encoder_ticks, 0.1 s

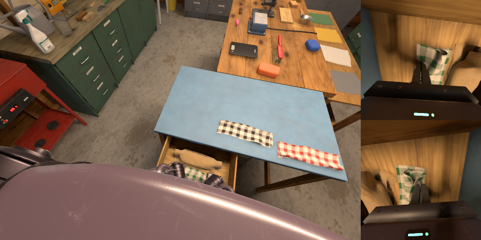R joints -11 21 -47 83 -4 -57 -36, 256 -95 738, 8 0 -100, -100 1 -8, 3. L joints -4 21 -55 80 -9 -58 -26, 262 69 738, 8 0 -100, 100 -1 8, 2. Torso joints 922. Base. Camera 117 18 1618, 50 14 -86, 27 -96 0
1927,2282,1518,2991,1999,1395,1637,3,2007,2282,1425,2961,1946,1384,1757,2,922,0,0,2048

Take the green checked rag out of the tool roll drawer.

1929,2281,1518,2986,2000,1398,1637,5,2009,2282,1424,2958,1948,1385,1756,4,922,0,0,2048
